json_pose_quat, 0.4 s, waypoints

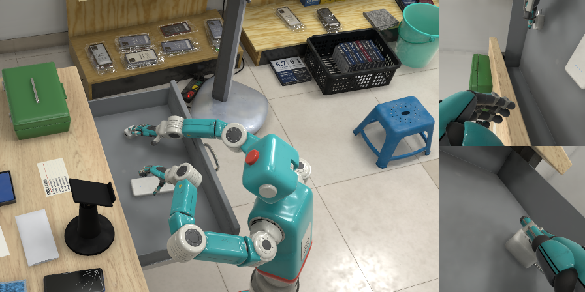R 590 -147 743, 20 23 -95, 95 -28 13, 17, tips 37 68 49, 17 95 64, 3 96 72, -11 92 68, -26 81 56. L 439 89 892, 40 33 -85, -81 57 -16, 56, tips 10 2 82, 14 -64 83, 3 -64 83, -8 -64 80, -18 -64 69. Camera -65 1132 2433, 19 -63 -76, -90 -42 12
{"right": {"position": [0.590, -0.147, 0.743], "rotation": [0.033, -0.786, -0.599, -0.150], "gripper": 0.017, "thumb": [0.037, 0.068, 0.049], "index": [0.017, 0.095, 0.064], "middle": [0.003, 0.096, 0.072], "ring": [-0.011, 0.092, 0.068], "little": [-0.026, 0.081, 0.056]}, "left": {"position": [0.439, 0.089, 0.892], "rotation": [0.265, -0.463, 0.844, 0.052], "gripper": 0.056, "thumb": [0.010, 0.002, 0.082], "index": [0.014, -0.064, 0.083], "middle": [0.003, -0.064, 0.083], "ring": [-0.008, -0.064, 0.080], "little": [-0.018, -0.064, 0.069]}}

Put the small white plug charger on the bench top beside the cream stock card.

{"right": {"position": [0.587, -0.144, 0.742], "rotation": [0.043, -0.787, -0.598, -0.145], "gripper": 0.016, "thumb": [0.037, 0.069, 0.049], "middle": [0.003, 0.094, 0.074], "ring": [-0.011, 0.092, 0.067], "little": [-0.026, 0.080, 0.057]}, "left": {"middle": [0.002, -0.064, 0.083]}}
